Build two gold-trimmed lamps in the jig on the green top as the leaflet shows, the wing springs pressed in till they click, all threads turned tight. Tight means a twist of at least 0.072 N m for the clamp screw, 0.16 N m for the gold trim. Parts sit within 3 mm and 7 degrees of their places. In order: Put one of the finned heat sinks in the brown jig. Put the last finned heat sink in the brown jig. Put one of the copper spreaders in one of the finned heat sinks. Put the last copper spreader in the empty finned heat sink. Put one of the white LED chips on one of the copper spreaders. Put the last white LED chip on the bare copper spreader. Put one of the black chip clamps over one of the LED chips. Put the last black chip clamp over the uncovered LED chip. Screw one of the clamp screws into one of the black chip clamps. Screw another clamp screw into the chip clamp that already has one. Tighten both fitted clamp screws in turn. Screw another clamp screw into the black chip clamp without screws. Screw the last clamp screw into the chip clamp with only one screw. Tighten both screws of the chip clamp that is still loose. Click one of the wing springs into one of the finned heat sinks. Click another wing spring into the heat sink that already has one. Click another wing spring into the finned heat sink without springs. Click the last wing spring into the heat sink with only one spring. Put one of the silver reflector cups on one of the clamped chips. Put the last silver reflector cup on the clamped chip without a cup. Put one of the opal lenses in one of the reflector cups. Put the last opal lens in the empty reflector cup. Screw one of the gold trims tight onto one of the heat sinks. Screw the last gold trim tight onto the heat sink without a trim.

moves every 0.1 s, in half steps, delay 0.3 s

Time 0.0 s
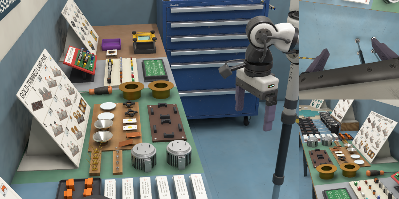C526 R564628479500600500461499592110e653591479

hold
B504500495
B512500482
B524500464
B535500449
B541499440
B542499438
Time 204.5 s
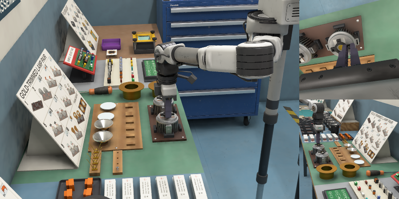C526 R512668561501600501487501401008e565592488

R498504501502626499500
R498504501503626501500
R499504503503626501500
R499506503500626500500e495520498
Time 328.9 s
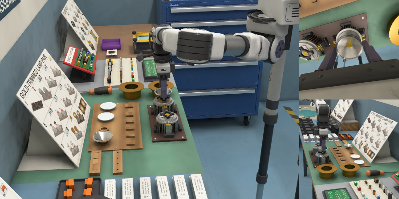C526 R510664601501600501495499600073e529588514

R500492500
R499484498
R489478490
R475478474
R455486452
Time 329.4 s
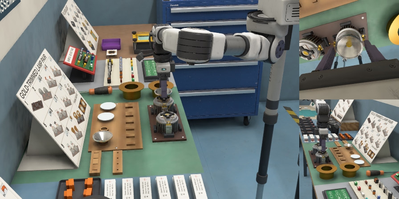C526 R510662601501600501495499600075e529587514

R436494434500500500505
R425504424
R423510420
R423514418
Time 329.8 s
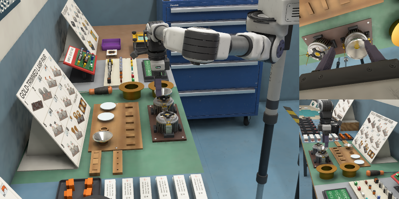C526 R501659592501600501495499600075e535587508

R421516419
R422520421
R422522421499498503500
R423522420
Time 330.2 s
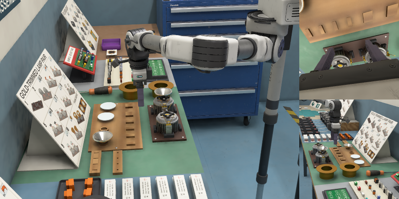C526 R484661575501600501495499600080e539591503

R424524422
R426526425
R431526432
R447522449
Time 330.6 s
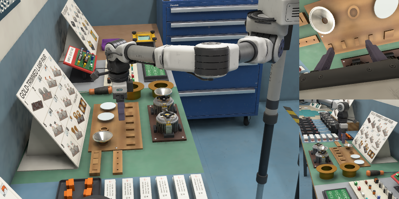C526 R466667556501600501494499600080e539596502

R466518467
R482512484
hold
hold
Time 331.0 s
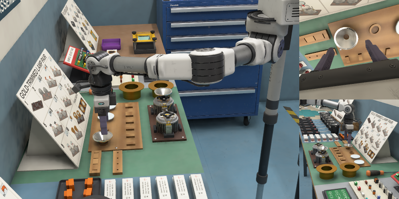C526 R457671547501600501494499600080e536600504

R501498502500498500500
hold
hold
R498516501
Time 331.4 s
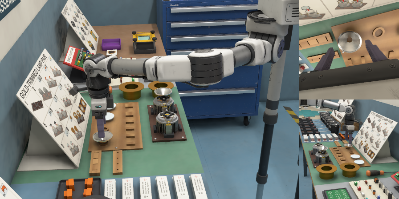C526 R456672546501600501493499600080e536601504

R496532502
R499538503
R501532502
R500520500
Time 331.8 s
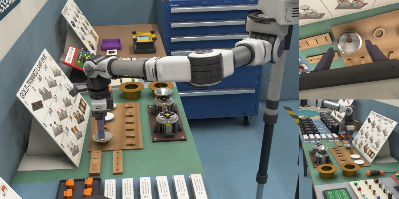C526 R456675546500600501493499600080e535602505

hold
R500502500
R500502500500500500484
hold
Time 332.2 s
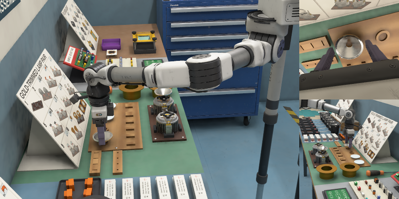C526 R456679546501600501493499600080e535605505

R500500500
hold
hold
hold
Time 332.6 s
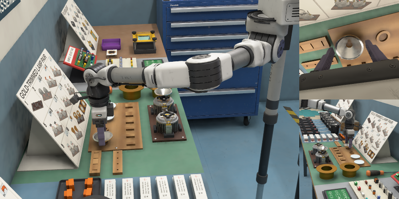C526 R456680546501600501493499600068e535605505

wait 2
R500492500
R503482501
R513474505
R531470511
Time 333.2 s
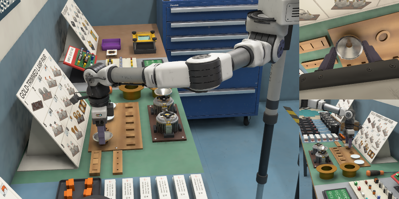C526 R456678546501600501493499600066e535605505

R555466520500502500500
R577464525
R589462529
R595464533
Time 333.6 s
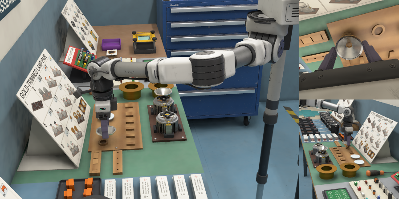C526 R462673549500600501494499600066e539600502

R596466534
R598468534
R598470534
R598472534
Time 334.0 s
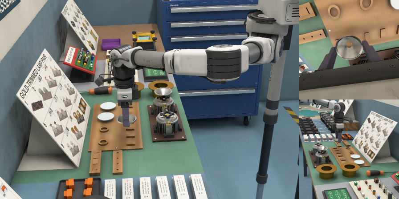C526 R481665555500600501494499600066e549593496

R593474533
R587478530
R567488523
R544496516501502497500
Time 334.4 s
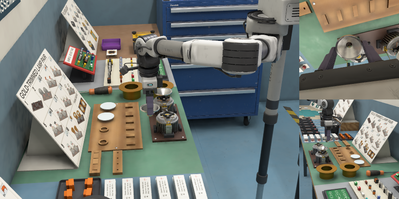C526 R501659562500600501494499600066e558588492

R523500507
R508500503
hold
hold
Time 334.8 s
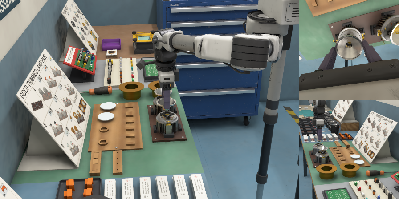C526 R512657566501600501495499600066e562586491

hold
R500514500
R499526503
R499526503
